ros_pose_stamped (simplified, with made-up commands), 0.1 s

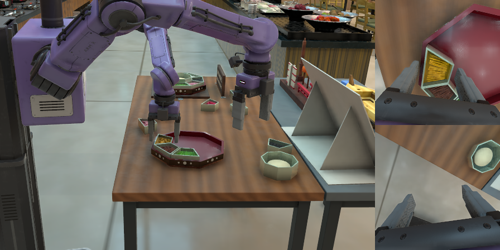R 550 -351 1028, 0 0 -100, 86 50 0, 94. L 375 -33 848, 0 0 -100, 96 -30 0, 73. Base. Camera 175 -1286 1413, 20 90 -38, 98 -20 3
right_pose: {position: {x: 0.5501, y: -0.3507, z: 1.0283}, orientation: {x: -0.499, y: -0.867, z: -0.002, w: 0.000}}
right_gripper: {position: 0.0940}
left_pose: {position: {x: 0.3754, y: -0.0328, z: 0.8485}, orientation: {x: -0.805, y: -0.593, z: 0.001, w: 0.000}}
left_gripper: {position: 0.0730}
base: {forward: 0.0000, left: 0.0000, turn_left: 0.000}

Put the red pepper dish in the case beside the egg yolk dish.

right_pose: {position: {x: 0.5498, y: -0.3505, z: 1.0285}, orientation: {x: -0.499, y: -0.867, z: -0.002, w: 0.000}}
left_pose: {position: {x: 0.3873, y: -0.0161, z: 0.8723}, orientation: {x: -0.810, y: -0.586, z: 0.001, w: 0.000}}
